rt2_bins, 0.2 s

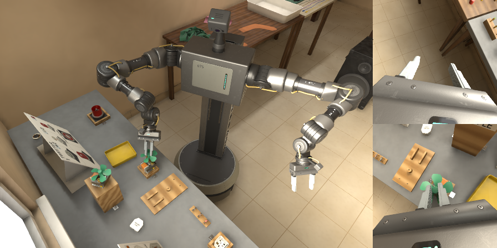R 542 -181 140, 56 16 -81, 29 -96 0, 16. L 448 573 156, 50 29 -82, 50 -87 0, 73. Base. Camera 1200 288 1216, -63 -25 -73, -38 92 1

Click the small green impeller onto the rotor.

0 129 129 124 128 128 128 255 128 128 128 128 128 128 86 128 128 128
